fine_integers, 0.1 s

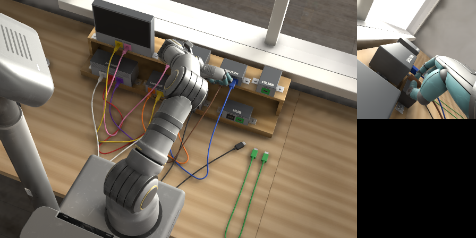R 580 -60 905, 19 -35 -92, 3 -93 36, 0, tips 17 29 90, 16 47 91, 5 38 53. Base. Camera -395 -268 2160, 53 19 -83, 39 -92 4
58001,-5951,90455,27666,913,2533,46,1657,2911,8955,1599,4665,9138,537,3768,5321,0,0,0

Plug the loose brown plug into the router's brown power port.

58388,-5897,90459,27676,932,2545,0,1858,4608,7866,1894,2979,7928,537,3770,5312,2,-2,0
